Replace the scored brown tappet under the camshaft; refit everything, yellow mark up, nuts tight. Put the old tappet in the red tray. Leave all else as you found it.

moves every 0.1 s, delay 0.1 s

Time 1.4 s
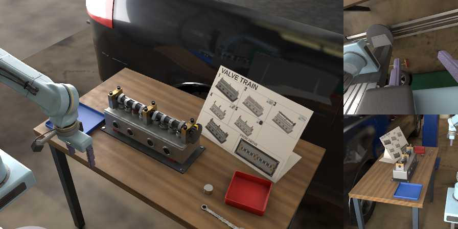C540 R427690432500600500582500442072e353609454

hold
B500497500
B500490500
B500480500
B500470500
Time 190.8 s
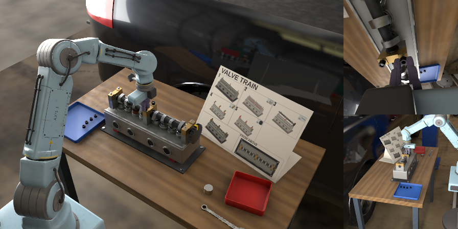C540 R474714517500600500457500410012e423626465

R497501501499443500500
R497500501500442500500
R497500500500442500500
R498500500500442500500
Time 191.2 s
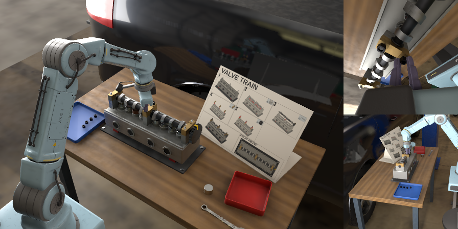C540 R473714517500600500540500408012e428624460

R498500499500443500500
R499501499500445500500
R499501499500445500500
R499501499500444500500
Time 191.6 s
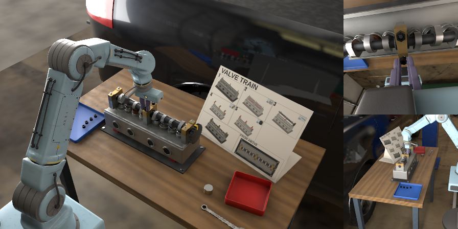C540 R472714515500600500595500470012e434623455

R500501499500444500500
R500501499500445500500
R501501499500445500500
R501501499500445500500
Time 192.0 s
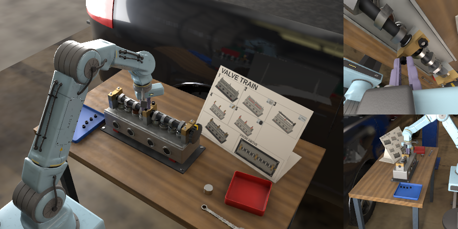C540 R473714514500600500586500551012e439623451

R501501500500445500500
R501501500500444500500
R501501501500457500500
R500501501500480501500
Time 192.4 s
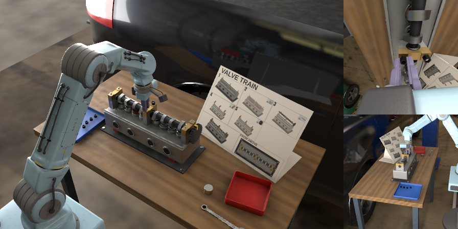C540 R473714514501600500531500595012e443623448

R499501501500495501500
hold
hold
R498501501500501500510
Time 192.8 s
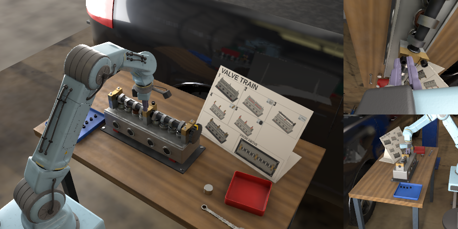C540 R474714514500600500512500599012e444624448

R499501501500501500509
hold
hold
R499501500500504501500
